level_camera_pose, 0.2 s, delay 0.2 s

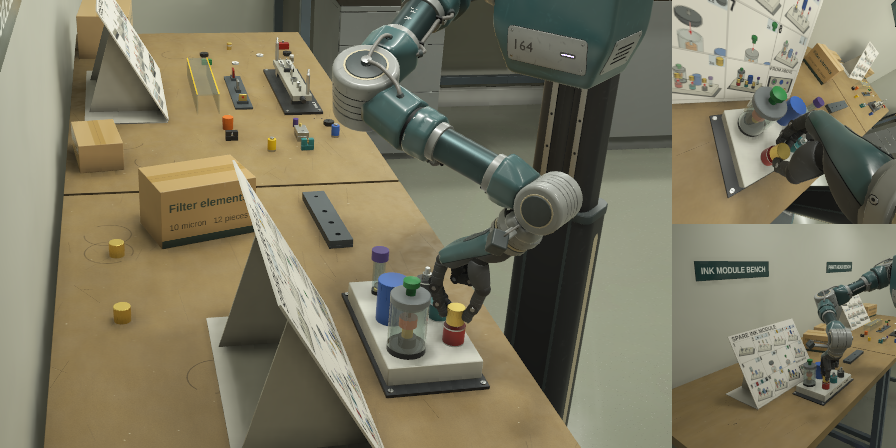R 208 713 1233, 0 100 0, -81 0 59, 18, tips 16 32 124, 24 65 126, 7 65 125, -9 41 63, -21 39 56. Base. Camera 803, 2 43 90, 100 -5 0
R552678558500600500419500559018t500500500i500500500m500500500r500500500l500500500 B500500500

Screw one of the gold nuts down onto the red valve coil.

R552678558500600500490500600003t501515495i499492498m499494498r500500496l500500497
